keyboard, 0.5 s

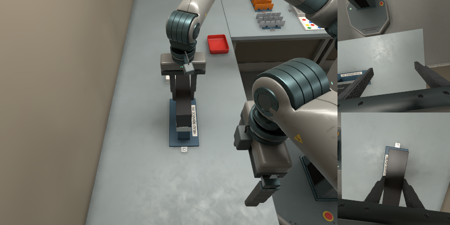R 19 578 511, 0 100 0, -100 0 1, 49. L 145 483 201, 0 100 0, -1 0 -100, 128. Base. Camera 729, -4 79 61, 100 5 0

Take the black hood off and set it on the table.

R> d1 r53 s1 x10 L> d1
